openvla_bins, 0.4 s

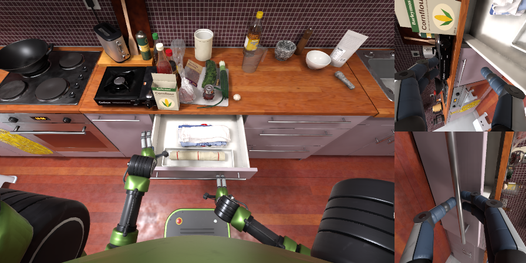R 113 240 860, 2 -48 88, 1 -88 -48, 6, tips 0 -15 145, 12 8 146, -12 9 146. L -224 46 804, -18 -58 80, 8 80 60, 79, tips 0 49 146, 12 -48 147, -12 -48 147. Base. Head 0 60. Camera 1682, 0 -50 -87

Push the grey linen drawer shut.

129 101 144 128 128 128 0 128 128 128 128 128 128 128 128 128 128 128 128 128 128 128 162 128 128 128 128 128 128 128 128 128 128 128 128 128 128
